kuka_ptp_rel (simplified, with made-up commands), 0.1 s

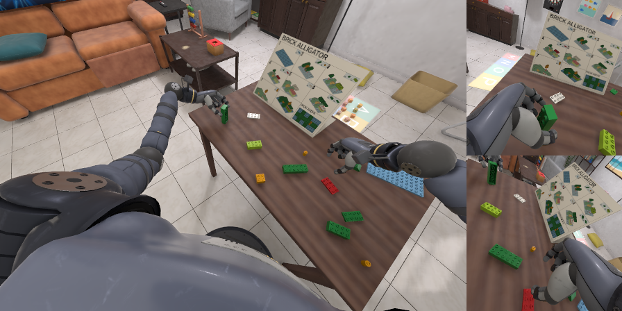R joints 52 62 -58 124 57 -63 37, 483 -190 121, -3 9 -100, 91 40 1, 33, tips 15 13 124, 15 80 125, 6 43 74, -10 40 66, -21 39 60. L joints 33 27 3 64 79 -76 -4, 628 277 78, -10 -81 -58, -99 13 0, 33, tips 15 -13 124, 15 -80 125, 6 -44 74, -10 -40 66, -22 -39 60. Torso joints 616. Base. Camera 115 26 573, 50 20 -84, 37 -93 0

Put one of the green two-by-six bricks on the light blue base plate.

R: GRIP(33.5)
L: PTP_REL {A1 -0.35, A2 -0.32, A3 0.18, A4 -0.64, A5 0.12, A6 0.56, A7 -0.83}
L: GRIP(33.0)
